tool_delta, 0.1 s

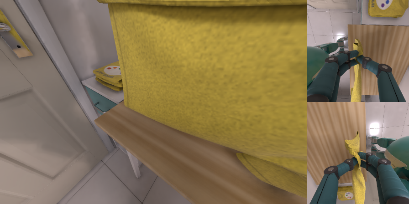R 262 -82 -13, -1 100 -1, -60 -1 -80, 0, tips 0 -6 143, 12 7 145, -12 8 145. L -66 -82 232, 0 100 0, 60 0 80, 0, tips 0 6 142, 12 -6 144, -12 -6 144. Base. Head 35 40. Camera 266, 0 64 77, 100 0 0

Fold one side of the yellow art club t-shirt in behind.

R505504474500500498500t500518490i500486493m500483492 L495491474500500499500t500484490i500513493m500514493 B500500500
